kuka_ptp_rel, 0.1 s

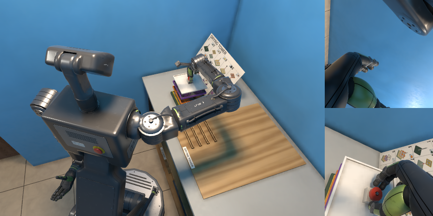R joints 98 53 -105 90 79 -47 27, 583 -264 996, -1 0 -100, 96 29 -1, 30, tips 15 24 125, 24 69 125, 6 69 125, -10 41 65, -22 39 59. L joints 8 17 -120 27 117 -99 -7, -144 284 701, -64 16 75, 77 15 62, 96, tips 15 12 123, 21 -106 124, 4 -106 125, -13 -107 122, -28 -104 102. Torso joints 458. Base. Camera -364 -386 1854, 61 19 -77, 29 -96 -1

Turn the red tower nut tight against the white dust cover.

R: PTP_REL {A1 -1.86, A2 -0.38, A3 2.59, A4 -3.41, A5 7.90, A6 -1.18, A7 -14.37}
R: GRIP(29.8)
